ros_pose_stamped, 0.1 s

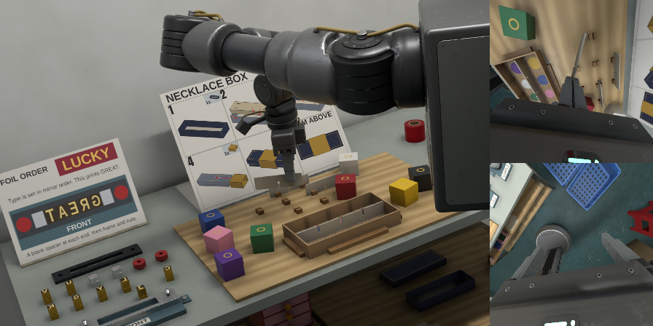R 444 -389 380, 0 0 -100, 0 -100 0, 110. L 472 461 111, 1 0 -100, 100 9 1, 2. Base. Camera -1021 213 832, 89 20 -41, 15 -98 -16
right_pose: {position: {x: 0.4445, y: -0.3886, z: 0.3802}, orientation: {x: 1.000, y: 0.000, z: 0.000, w: 0.000}}
right_gripper: {position: 0.1100}
left_pose: {position: {x: 0.4717, y: 0.4607, z: 0.1114}, orientation: {x: 0.676, y: 0.737, z: 0.003, w: 0.002}}
left_gripper: {position: 0.0016}
base: {forward: 0.0000, left: 0.0000, turn_left: 0.000}

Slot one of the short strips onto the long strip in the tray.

right_pose: {position: {x: 0.4446, y: -0.3883, z: 0.3809}, orientation: {x: 1.000, y: 0.000, z: 0.000, w: 0.000}}
left_pose: {position: {x: 0.4361, y: 0.4407, z: 0.1113}, orientation: {x: 0.780, y: 0.626, z: -0.002, w: 0.002}}
left_gripper: {position: 0.0000}
base: {forward: -0.0001, left: 0.0000, turn_left: 0.000}
